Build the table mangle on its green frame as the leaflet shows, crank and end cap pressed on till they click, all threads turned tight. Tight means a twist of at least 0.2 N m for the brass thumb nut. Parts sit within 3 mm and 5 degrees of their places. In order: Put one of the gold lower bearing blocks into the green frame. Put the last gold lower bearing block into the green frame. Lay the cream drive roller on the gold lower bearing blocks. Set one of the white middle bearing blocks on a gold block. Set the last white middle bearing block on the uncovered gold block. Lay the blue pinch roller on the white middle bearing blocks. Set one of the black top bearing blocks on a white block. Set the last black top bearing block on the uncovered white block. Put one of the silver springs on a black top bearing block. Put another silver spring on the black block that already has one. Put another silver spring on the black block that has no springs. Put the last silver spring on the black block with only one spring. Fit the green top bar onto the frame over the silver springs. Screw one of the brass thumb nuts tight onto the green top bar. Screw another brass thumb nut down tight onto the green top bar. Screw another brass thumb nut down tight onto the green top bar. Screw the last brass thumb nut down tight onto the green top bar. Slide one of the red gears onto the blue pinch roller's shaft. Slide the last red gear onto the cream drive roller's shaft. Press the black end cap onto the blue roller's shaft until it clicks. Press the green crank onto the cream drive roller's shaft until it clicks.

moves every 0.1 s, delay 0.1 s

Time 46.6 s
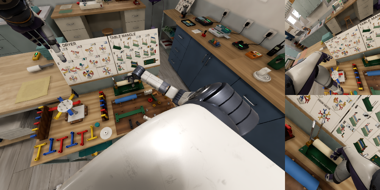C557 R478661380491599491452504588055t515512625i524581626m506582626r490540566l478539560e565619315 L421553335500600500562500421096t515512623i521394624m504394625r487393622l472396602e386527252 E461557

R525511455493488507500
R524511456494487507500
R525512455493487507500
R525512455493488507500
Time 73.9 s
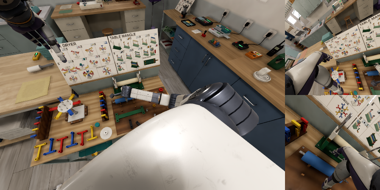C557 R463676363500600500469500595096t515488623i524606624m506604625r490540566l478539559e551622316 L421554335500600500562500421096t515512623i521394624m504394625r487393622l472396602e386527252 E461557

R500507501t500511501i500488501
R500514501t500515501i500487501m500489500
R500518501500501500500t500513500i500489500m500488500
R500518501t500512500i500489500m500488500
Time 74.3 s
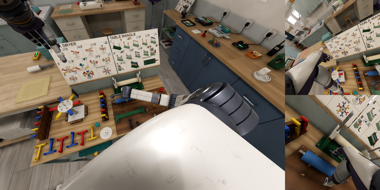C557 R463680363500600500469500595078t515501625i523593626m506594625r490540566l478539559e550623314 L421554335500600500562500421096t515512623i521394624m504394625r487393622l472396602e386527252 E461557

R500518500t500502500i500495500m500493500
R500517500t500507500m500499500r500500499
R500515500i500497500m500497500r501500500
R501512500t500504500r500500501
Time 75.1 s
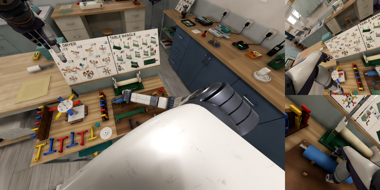C557 R463690363500600500470500595055t515512624i523582626m506582625r490540566l478539559e548624312 L421554335500600500562500421096t515512623i521394624m504394625r487393622l472396602e386527252 E461557

Rt500504500i500495500m500495500
Rt500503500i500495500m500496500r500500501l500500501
Rm500495500
Rt500503500i500495500m500495500
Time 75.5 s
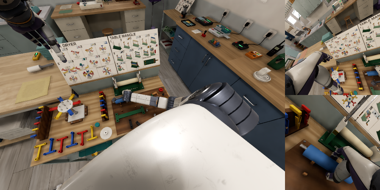C557 R463690363500600500470500595043t515518624i523577625m506576625r490540566l479539559e548624312 L421554335500600500562500421096t515512623i521394624m504394625r487393622l472396602e386527252 E461557

Rt500503500i500495500m500496500
Rt500498500m500501500
Rt500501500i501500500m500499500
Rt500508499i500497500m500496499r500500498l500500499
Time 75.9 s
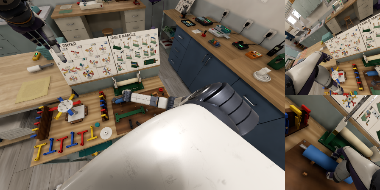C557 R463690363500600500470500595040t515519624i523573625m506574625r490540566l479539560e548624312 L421554335500600500562500421096t515512623i521394624m504394625r487393622l472396602e386527252 E461557

Rt501517497i499493499m500492498r500500497l500500497
Rt501520496i499490498m500490497l501500497
R500498500r500500497
R500488500t501520496i499489498m499489497r500500497l501501498
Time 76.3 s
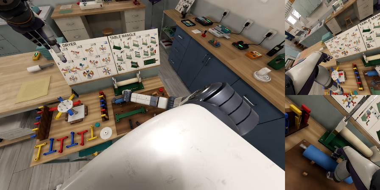C557 R463690363500600500470500595037t515521624i524573625m507573625r490540564l479539557e548624312 L421554335500600500562500421096t515512623i521394624m504394625r487393622l472396602e386527252 E461557

R500475501l501500498e506495509
R499463505r500500497l500500498
R499456510t502520495r500500497l500500498
R499452515
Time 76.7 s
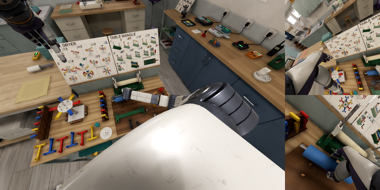C557 R463678365500600500470500595036t515521625i524572626m506572625r490540560l479539555e550621316 L421553335500600500562500421096t515512623i521394624m504394625r487393622l472396602e386527252 E461557

R499451519m500490497r500501497l500501498
R498450522
R498451522e494484522
R498450522r499501499l500501499e493483522
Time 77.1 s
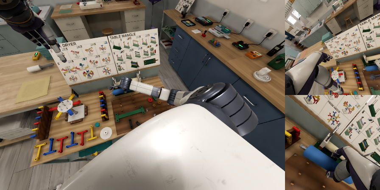C557 R463661372500600500470500595036t515521625i524572626m506572625r490541558l479540552e550618322 L421553335500600500562500421096t515512623i521394624m504394625r487393622l472396602e386527252 E461557

R498450522e491483521
R498451521e490483520
R498450521t501520495r500501499l500501499e489481520
R498450522e488480520
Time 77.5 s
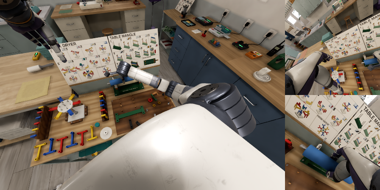C557 R462641381500600500470500595036t515521625i524572626m506572625r490541557l478541552e547611331 L421553335500600500562500421096t515512623i521394624m504394625r487393622l472396602e386527252 E461557

R499451523e487479519
R501460525e489481517
R504474527e494484513
R508506522
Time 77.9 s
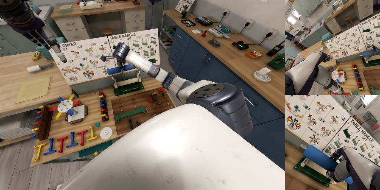C557 R462621391500600500470500595036t515521624i524572626m506572625r490542556l478542551e542603338 L421554335500600500562500421096t515512623i521394624m504394625r487393622l472396602e386527252 E461557

R510534515
R510549508
R507548505
R504547502
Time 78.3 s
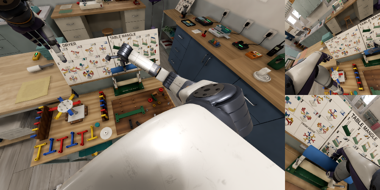C557 R465631398500600500470500595036t515521624i524572626m506572625r490542556l478542551e544604337 L421554335500600500562500421096t515512623i521394624m504394625r487393622l472396602e386527252 E461557

R501542500
R500535499
R500525499
R500513499
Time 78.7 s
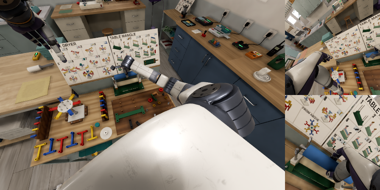C557 R466651399500600500470500595036t515521624i524572626m506572625r490542556l478542551e545610332 L421554335500600500562500421096t515512623i521394624m504394625r487393622l472396602e386527252 E461557

hold
hold
hold
hold
R500503500
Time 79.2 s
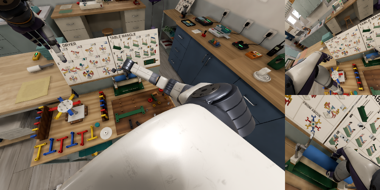C557 R466653399500600500470500595036t515521624i524572626m506572625r490542556l478542551e545610332 L421554335500600500562500421096t515512623i521394624m504394625r487393622l472396602e386527252 E461557

R500507500499500501500
R500511499
R500511499
R500511499e500501500
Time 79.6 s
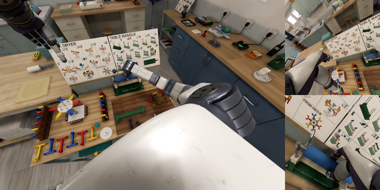C557 R466657398499600499470501595036t515521624i524572626m506572625r490542556l478542551e545611330 L421554335500600500562500421096t515512623i521394624m504394625r487393622l472396602e386527252 E461557

R500509500
R501505501
R500501500
hold
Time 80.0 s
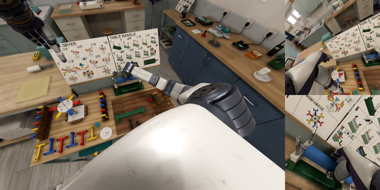C557 R466661399499600499470500595036t515521624i524572626m506572625r490542556l478542551e545611330 L421553335500600500562500421096t515512623i521394624m504394625r487393622l472396602e386527252 E461557

hold
R500500499t500510498i500495499m500495499
Rt500499500i500499500m500499500
Rt500498500i500502500m500502500
Rt500496500i500504500m500504500
Rt500492500i500510500m500509500r500499502l500499501
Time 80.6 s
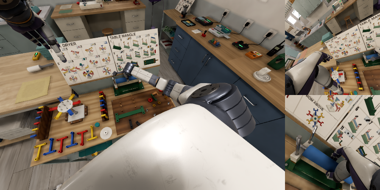C557 R466661399499600499470500595040t515519625i524573626m506573625r490542556l478542551e545611330 L421553335500600500562500421096t515512623i521394624m504394625r487393622l472396602e386527252 E461557

Ri500508500m500509500r500497503l501497503
Rt500496500i500505500m500505500r500499506l500498504
Rr500499504l501498506
R500493500r500500503
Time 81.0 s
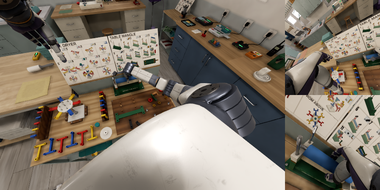C557 R466661399499600499470500595055t515512625i524582626m506582625r490540559l478540553e545611331 L421553335500600500562500421096t515512623i521394624m504394625r487393622l472396602e386527252 E461557

R500481500r500500502l501500504
R501470494500500501500r500500502l500500502
R503466483499500502500r500500502l500500502
R505473469498500504500r500500502
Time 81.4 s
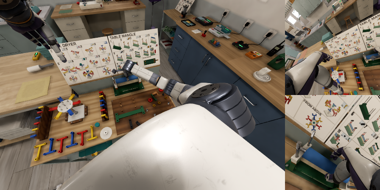C557 R466654398498600500470500595055t515512625i524582626m506582625r490540563l479539558e546610331 L421553335500600500562500421096t515512623i521394624m504394625r487393622l472396602e386527252 E461557

R507486458498500507500r500500502
R508501451497500508500
R508513450497501508500e530512476
R507521451497500508500
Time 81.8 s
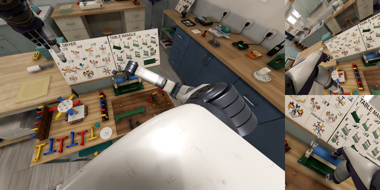C557 R468647382489599497470499595055t515512625i524582626m506582625r490540565l478539560e556613326 L421553335500600500562500421096t515512623i521394624m504394625r487393622l472396602e386527252 E461557

R507524452497500508500
R507524452496500508500
R507523452497500508500
R508523452497500507500
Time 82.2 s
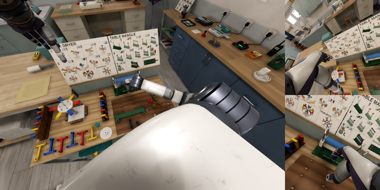C557 R471657358476597493471500596055t515512625i524582626m506582625r490540565l478539560e570620310 L421554335500600500562500421096t515512623i521394624m504394625r487393622l472396602e386527252 E461557

R508524451497500507500
R507523453497500508500
R507523453497500508500e520503464
R507524452497500508500e519501462
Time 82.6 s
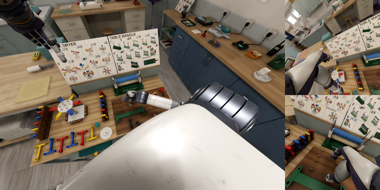C557 R473667338466593489471500596055t515512625i524582626m506582625r490540566l478539560e579622294 L421554335500600500562500421096t515512623i521394624m504394625r487393622l472396602e386527252 E461557

R507523453498500508500e517500459
R507523452497500508500
R507523452497500508500
R506520459498500507500
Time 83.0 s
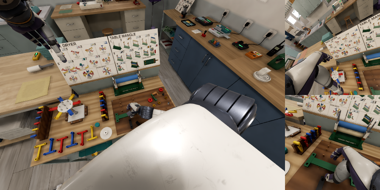C557 R475675320457589487471500596055t515512625i524582626m506582625r490540566l478539560e584622281 L421554335500600500562500421096t515512623i521394624m504394625r487393622l472396602e386527252 E461557

R505516469499500505500
R503510481499500503500
hold
R500501499
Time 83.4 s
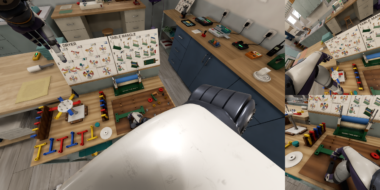C557 R477682306450585485471500596055t515512625i524582626m506582625r490540566l478539560e586621266 L421553336500600500562500421096t515512623i521394624m504394625r487393622l472396602e386527253 E461557

hold
hold
Ri500501500m500499500
Rt500494501i498507501m499488495
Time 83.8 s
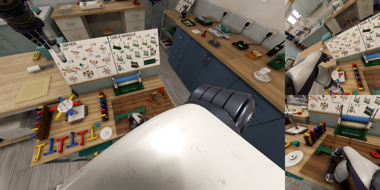C557 R477682306450585485471500596055t515512625i524582626m506582625r490540566l478539560e586621266 L421554335500600500562500421096t515512623i521394624m504394625r487393622l472396602e386527252 E461557

Rt500486501i495516501m499470479
Rt500480499i494520499m499465461
Rt501482498i494516497m500476457
Rt500488497i498508497m501491470
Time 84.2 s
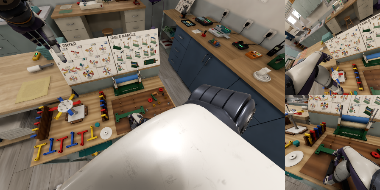C557 R477682306450585485471500596063t515496625i519600626m505548596r490540566l478539560e586621266 L421554335500600500562500421096t515512623i521394624m504394625r487393622l472396602e386527252 E461557

Ri497504498m501497490
Rm501499495
hold
hold
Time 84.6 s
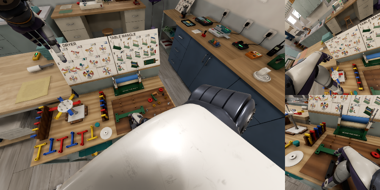C557 R477682306450585485471500596072t515488623i515606623m506543576r490540566l478539560e586621266 L421554335500600500562500421096t515512623i521394624m504394625r487393622l472396602e386527252 E461557

hold
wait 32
R500510501t500508502i500492502
R500519501t500511503i500488503
R499522501t500506502i500494502e493505498
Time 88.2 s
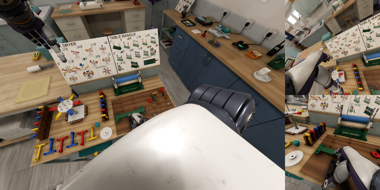C557 R477685306450585485471500596067t515491623i515602624m507543574r490540566l478539560e584622265 L421554335500600500562500421096t515512623i521394624m504394625r487393622l472396602e386527252 E461557

R499520500t500502500e493504499
R500512500
hold
hold
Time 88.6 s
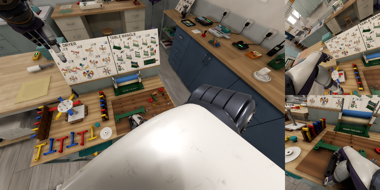C557 R477691306450585484471500596061t515495624i515598626m507543574r490540566l478539560e583623265 L421553335500600500562500421096t515512623i521394624m504394625r487393622l472396602e386527252 E461557

hold
Rt500506500i500496500
hold
Rt500506500
Rt500506500i500497499
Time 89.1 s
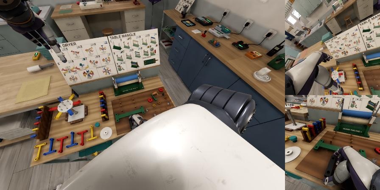C557 R477691306450585485471500596053t515501624i515594626m507543574r490540566l478539560e583623265 L421554335500600500562500421096t515512623i521394624m504394625r487393622l472396602e386527252 E461557

Rt500506500i500497499
Rt500506500i500496500
Rt500503500
Rt500507500i500491501m500500499r500501499l500500499
Rt501513500i501485501m500500497r500500497l501500497
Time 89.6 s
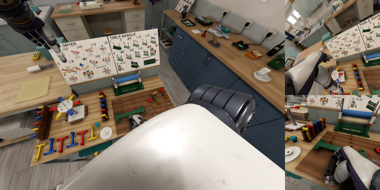C557 R477691306450585485471500596048t515505624i515593625m507543574r490540565l478539560e583623265 L421554335500600500562500421096t515512623i521394624m504394625r487393622l472396602e386527252 E461557

Rt501515500i501484501
R500498500t501517500i501484500m500500497r500500497l501501497
R500488500m500500497r500500497l501501497
R500475502m500500497
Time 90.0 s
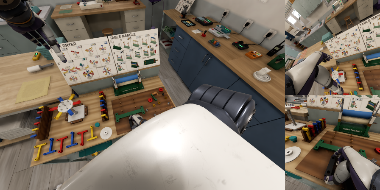C557 R477691306450585485471500596047t515505624i515591626m507543571r490540563l479539557e583623265 L421554335500600500562500421096t515512623i521394624m504394625r487393622l472396602e386527252 E461557

R497466510m500500497r500500497l500500498
R494463520m500500497r500501497l500500498
R490465532
R486468542m500500497r500501498l500501498e494501547
